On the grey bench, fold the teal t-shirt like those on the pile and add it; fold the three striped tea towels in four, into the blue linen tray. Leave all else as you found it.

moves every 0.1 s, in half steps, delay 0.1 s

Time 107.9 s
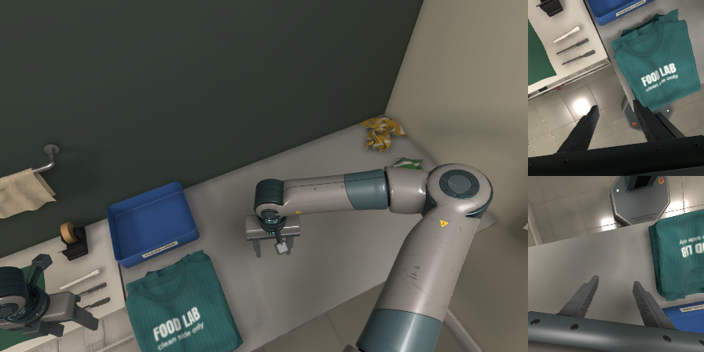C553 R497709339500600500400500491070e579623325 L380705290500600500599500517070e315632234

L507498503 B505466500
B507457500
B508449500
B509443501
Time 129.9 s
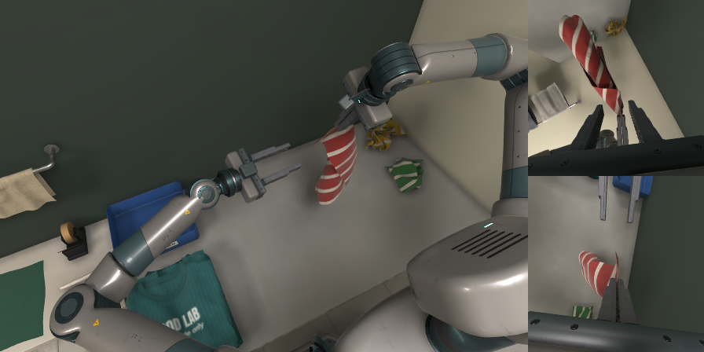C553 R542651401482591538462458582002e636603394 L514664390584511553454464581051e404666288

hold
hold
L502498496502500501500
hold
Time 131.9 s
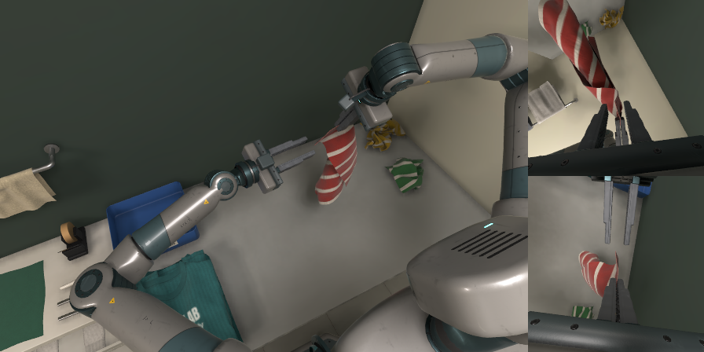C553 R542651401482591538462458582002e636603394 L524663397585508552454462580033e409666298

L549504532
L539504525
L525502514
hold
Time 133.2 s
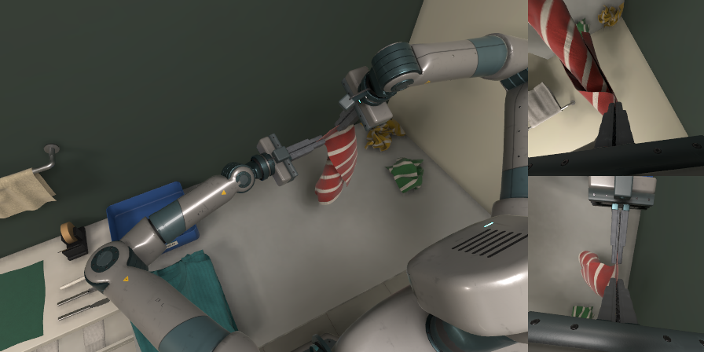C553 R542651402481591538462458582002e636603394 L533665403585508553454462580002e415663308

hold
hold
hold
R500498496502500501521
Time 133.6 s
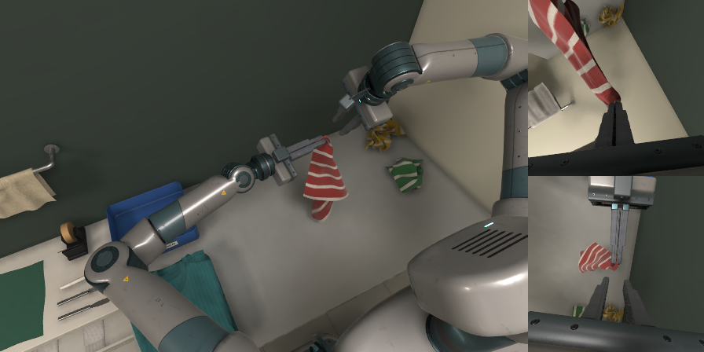C553 R543651402481591538462458582029e636603394 L533665403585508553454462580002e415663308

R504492495
R510484493
R520474494497500501500 L493496492496500503500
R530468497494500504508 L480492486493498506500
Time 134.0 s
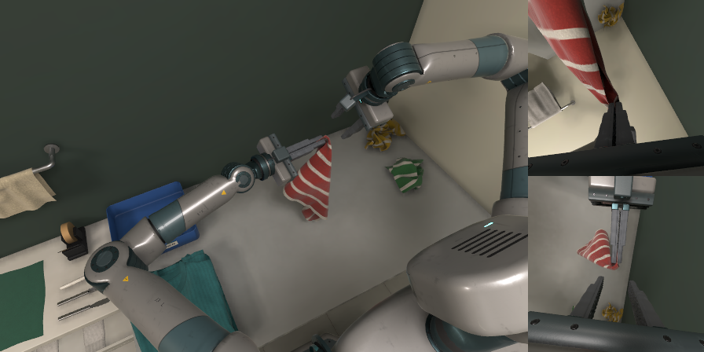C553 R543650401481590538462457582050e637603394 L533665403585508553454462580002e415663308

R547458502489500508500 L459488479488498512500
R563452507484500515500 L444484469481498518500
R569458512482500520500 L433480464476498522500
R568476516478498523500 L430478461475496521500
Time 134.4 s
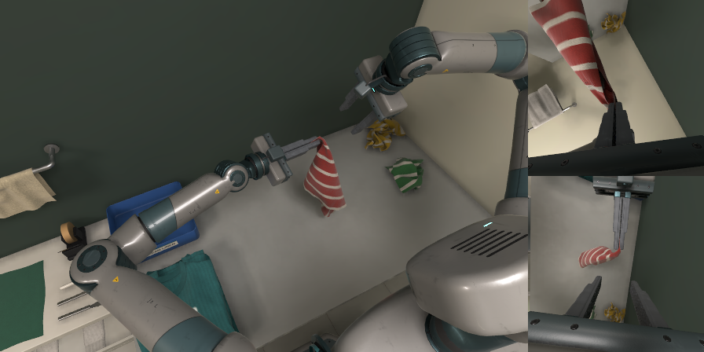C553 R549644402478591534463460584058e645604392 L527664401583515553455464582002e411654305

R560502517477498525500 L430476461475496519500
R553526518475496526500e593568471 L432478462476494518500
R547546518474496528500 L432478462476494518500e482424454
R543560516474496528500 L436478461476494518500
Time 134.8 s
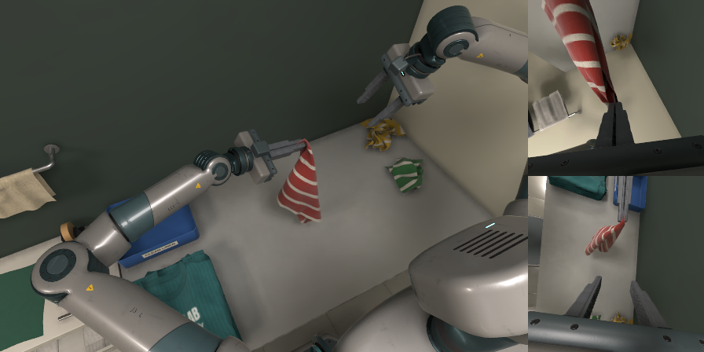C553 R559643405465591522467466588058e661613387 L516660395580531552456471585002e405639296

R541572512476496528500 L440476459476494518500
R537578511476496528500 L444476459479494517500
R530584507476496528500 L448478460479494517500
R522586506476494528500 L451478464479494517500
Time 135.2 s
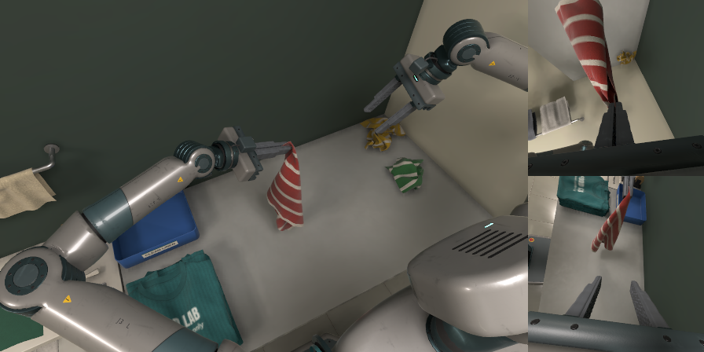C553 R566654408451587508470474592058e675626381 L506657389574545550456477587002e403627288

R512584503476494528500 L455478468480494515500
R503582499478496529500 L460478472482494516500
R495580496478496532500 L464480474485494513500
R493580492480496533500 L467480476488494512500
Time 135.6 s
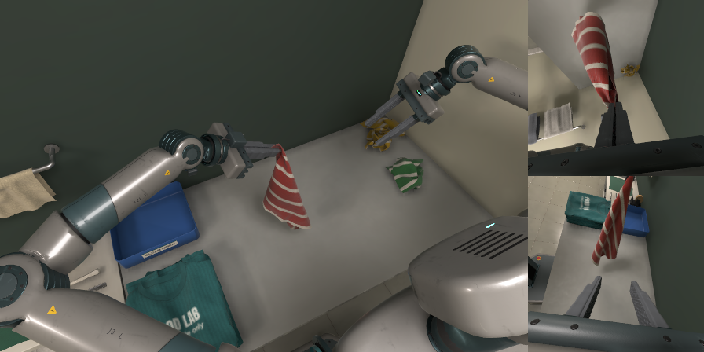C553 R569667409438578495470482594058e684637375 L499654384568556547454483587002e402620284

R491580491480496533500 L467480476490496511500
R487582490480496533500 L469478477490496511500
R485584491480496533500e505536494 L471478478490496511500
R480586491482496534500 L473478478491496509500
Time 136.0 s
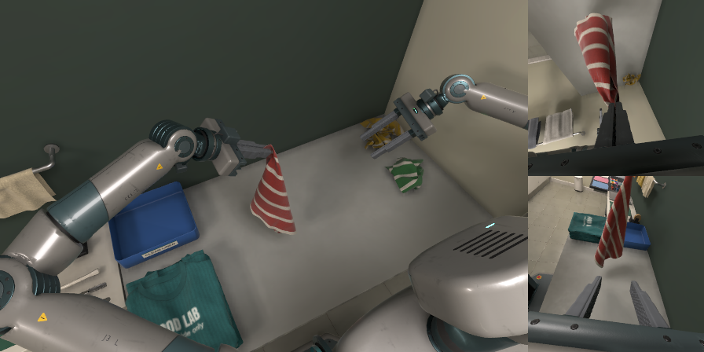C553 R567681408425564485470488595058e688644370 L493651381563564545453485587002e402615280

R476590489483496532500 L474480479493496510500
R474592485483496532500 L476480480493496510500
R470596484481496531500 L478482481492496512500e510466493
R466596482480496533500 L479480484490496511500
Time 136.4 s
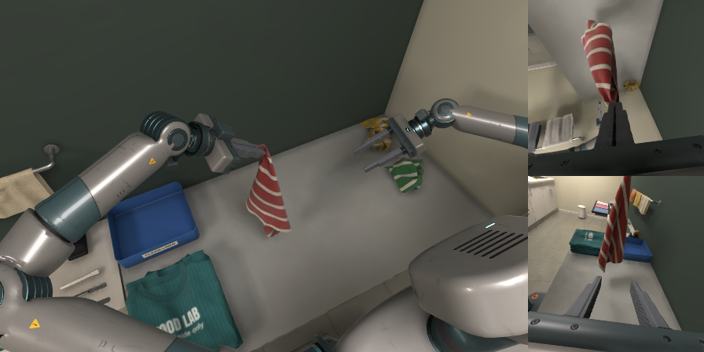C553 R564695406415548477469493595058e688651371 L489648378558569543452486586002e403611278

R461598480480496533500 L484482486490496511500
R457598478483498532500 L486484487490496511500
R457588478485498528500 L492484489
R463572480487498523500 L493488490495498506500
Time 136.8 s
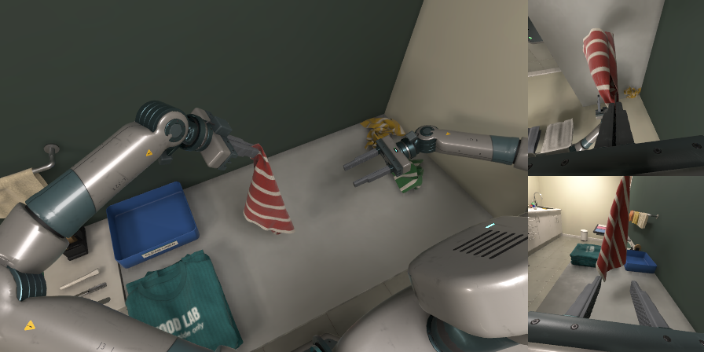C553 R558711404409529470468498595058e683663374 L486645376553574541451488586002e405605277

R474546485
R486524491497500507500
hold
hold
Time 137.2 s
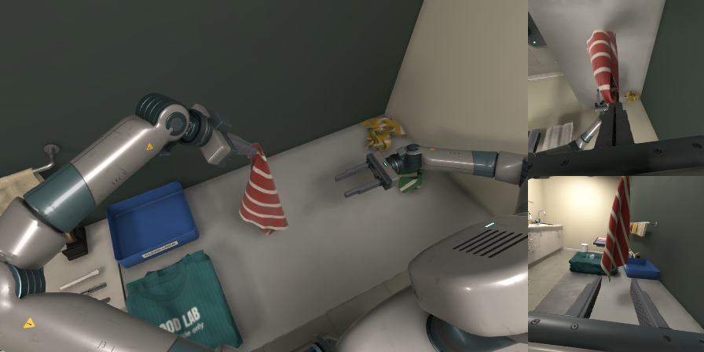C553 R553721402407517468467500595058e677674375 L485644375550577540450488586002e405603277

hold
hold
hold
R499496497
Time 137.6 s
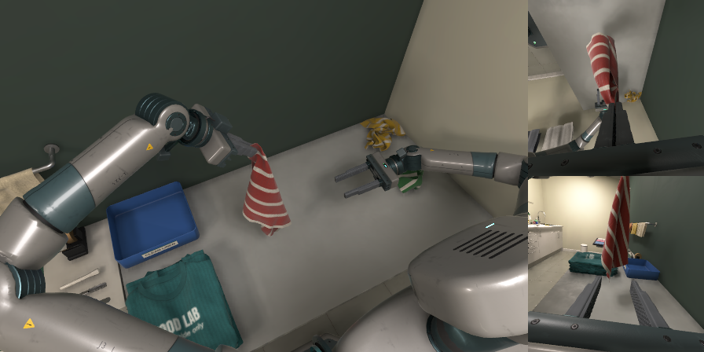C553 R553721401407517468468500595058e677674375 L485644375550577540450488586002e406603277

R497496496 L497498496
hold
hold
hold
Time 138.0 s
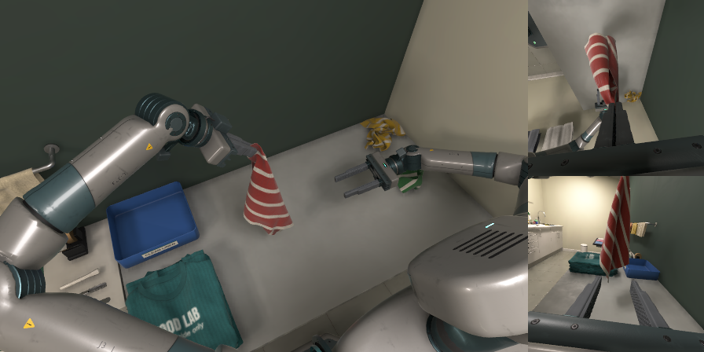C553 R553721401407517468468500595058e677674375 L485644375550577540450488586002e405603277

hold
hold
hold
hold
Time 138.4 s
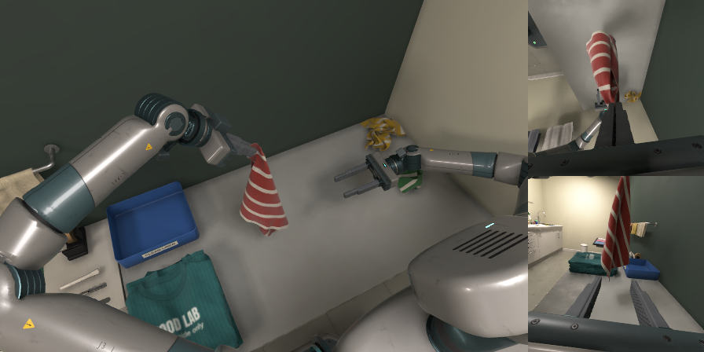C553 R553721401407517468468500595058e677674375 L485644375550577540450488586002e405603277

hold
hold
hold
hold
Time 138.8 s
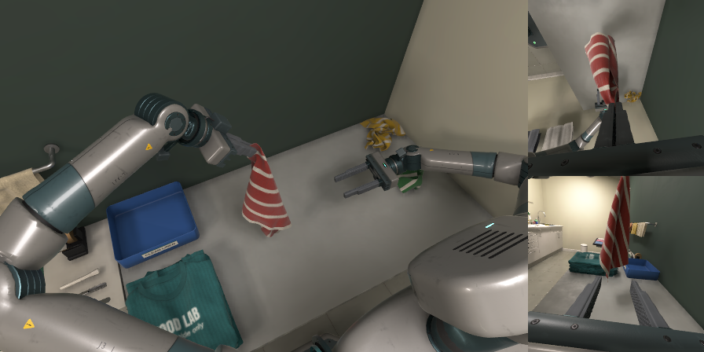C553 R553721401407517468468500595058e677674375 L485644375550577540450488586002e405603277

hold
hold
hold
hold
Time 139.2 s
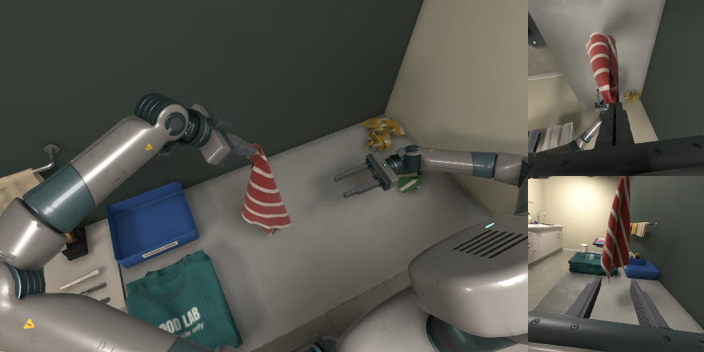C553 R553721401407517468468500595058e677674375 L485644375550577540450488586002e405603277

hold
hold
hold
hold
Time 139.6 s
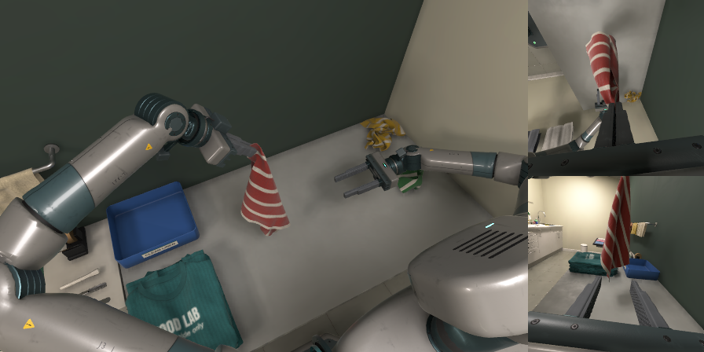C553 R553721401407517468468500595058e677674375 L485644375550577540450488586002e405603277

hold
hold
hold
hold
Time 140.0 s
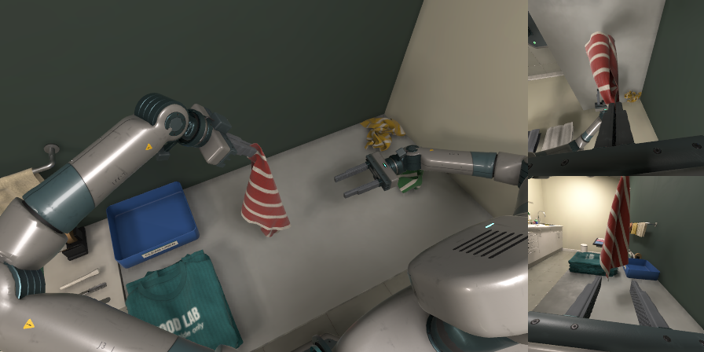C553 R553721401407517468468500595058e677674375 L485644375550577540450488586002e405603277

hold
hold
hold
hold
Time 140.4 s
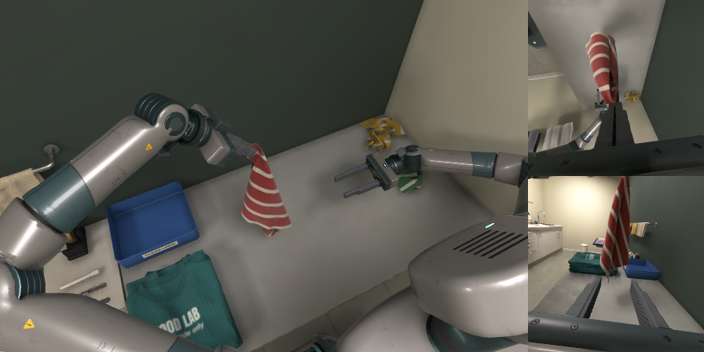C553 R553721401407517468468500595058e677674375 L485644375550577540450488586002e405603277

hold
hold
hold
hold
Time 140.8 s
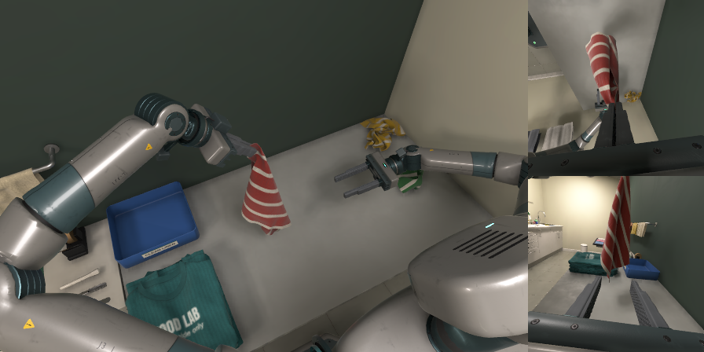C553 R553721401407517468468500595058e677674375 L485644375550577540450488586002e405603277

hold
hold
hold
hold
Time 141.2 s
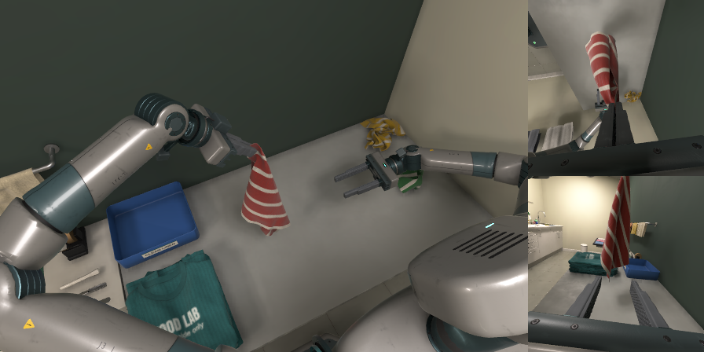C553 R553721401407517468468500595058e677674375 L485644375550577540450488586002e405603277

hold
hold
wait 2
R496498498500498500500 L502498496500504504500
R494500499 L503498495501512507500
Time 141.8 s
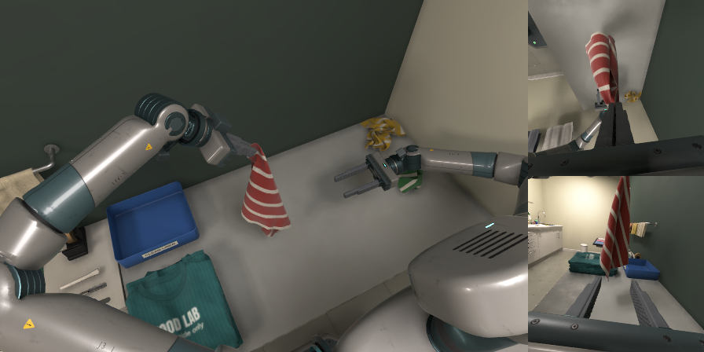C553 R553721401407517468468500595058e677674375 L485644375550577540450488586002e405603277

R491502500500496500500 L504498495500520513500
R488504501499494502500 L506498496501528516500
R487504500499492502500 L506498496501532521500
R484504501499492502500 L506498496503534521500
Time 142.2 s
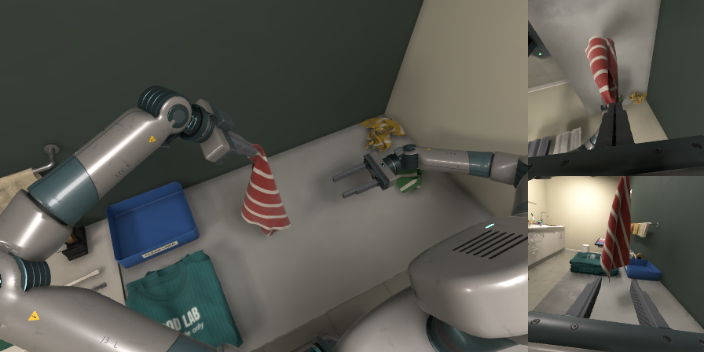C553 R552722402408517466465500594058e675675376 L486643375549580535461484591002e407602280

R485504500500492500500 L507498494502536523500
R484504501500494500500 L505498494502536523500
R485502500500494500500e471506520 L505498494502536523500
R484504501499494502500e472506518 L505498494503536521500
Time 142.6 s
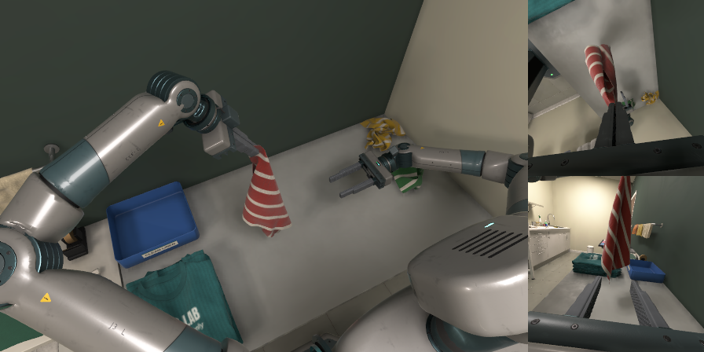C553 R549723402409516462461500592058e671677378 L487644375544586527482480596002e410601286

R484504501499492502500 L505498494503536521500
R484506501499492502500 L505498494503536521500
R484504501499492502500 L504500495502536523500e528482535
R483504499500492500500 L504500495502534523500
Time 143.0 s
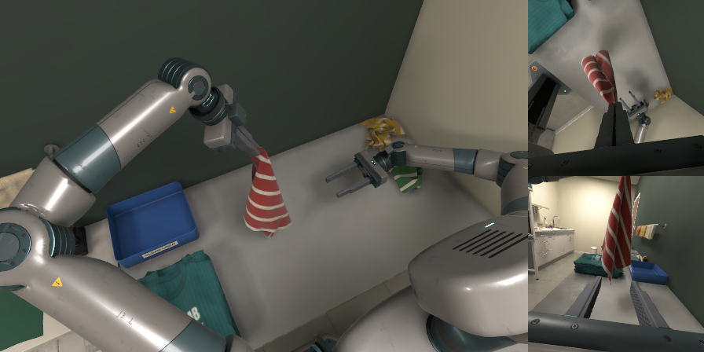C553 R547724403411515458457500590058e667678381 L488643374538590520504477597002e413599291

R485504500500494500500 L504500495502536523500
R485504500500494500500 L504498495503534521500
R484504501499494502500 L504498495501536521500
R484504501499492502500 L503498495502536519500
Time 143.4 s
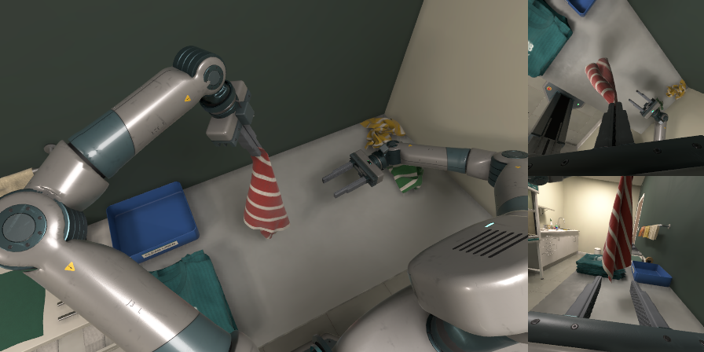C553 R544725403412514455454500589058e663679383 L488644374530594514525478594002e418596296

R484504501499492502500 L505498494500538518500
R484504501499492502500 L505498494500538518500
R484504501499492502500 L505498494500538518500
R482504500 L505498494500538518500e527488528
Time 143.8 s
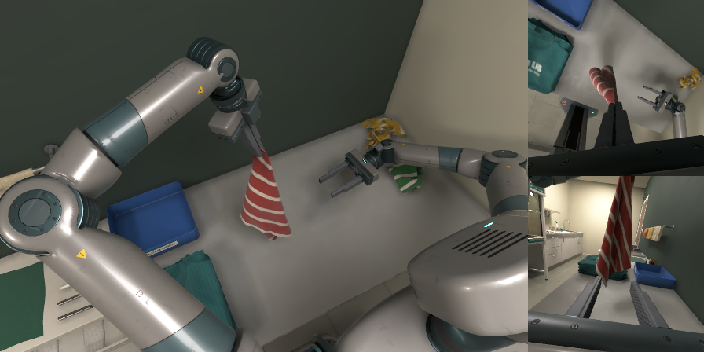C553 R542726404414513451450500587058e658681385 L489644374523597509546481586002e421594301

R482504500499494502500 L505498494500538518500
R482504500499492502500 L505498494500538518500
R484504501499492502500 L505498494502538519500
R483504503500492500500 L504498495502538519500
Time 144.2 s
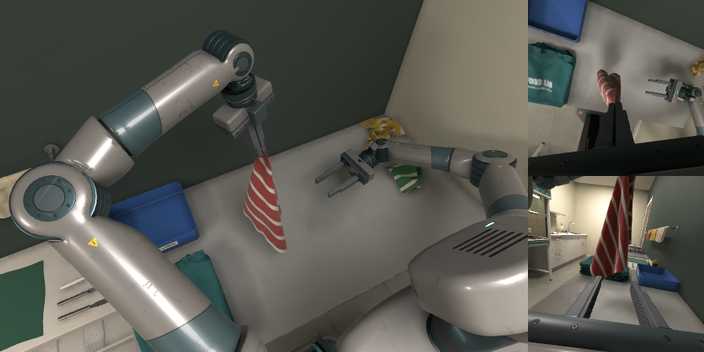C553 R539727405416512447447500585058e653683387 L490644373514599506565486575002e425592305

R482504500500492500500 L503500495502538519500
R482504500499494502500 L505500494500538518500
R482504500499494502500 L503498493500538518500
R484504501499494502500 L505498494501536516500
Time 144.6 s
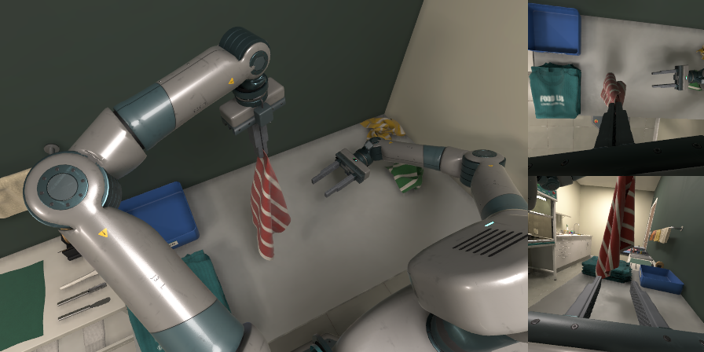C553 R536728406418511443443500582058e648685389 L491644373505600505580493559002e429591308

R487502500499494502500 L505498494500532513500e519494516
R487502499500494500500 L503498495501524512500e516492512
R492500498 L500498496501516507500
hold
